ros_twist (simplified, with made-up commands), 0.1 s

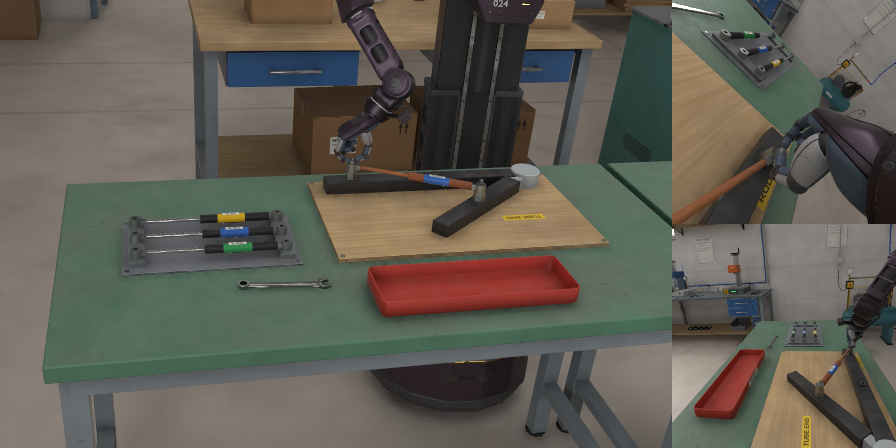R 430 -408 67, 0 0 -100, 17 -99 0, 2, tips 15 28 90, 16 49 92, 5 37 54, -8 34 49, -18 34 44. Base. Camera 2115 -643 843, -87 11 -48, 9 99 6

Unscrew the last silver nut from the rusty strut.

twist: {linear: {x: 0.001, y: -0.003, z: 0.000}, angular: {x: 0.00, y: 0.01, z: 1.82}}
gripper: {position: 0.000}
thumb: {thumb_x: 0.001, thumb_y: -0.010, thumb_z: 0.005}
index: {index_x: 0.000, index_y: 0.000, index_z: 0.000}
middle: {middle_x: 0.000, middle_y: 0.000, middle_z: 0.000}
ring: {ring_x: 0.000, ring_y: 0.000, ring_z: 0.000}
little: {little_x: 0.000, little_y: 0.000, little_z: 0.000}
cmd_vel: {linear: {x: 0.000, y: 0.000}, angular: {z: 0.00}}
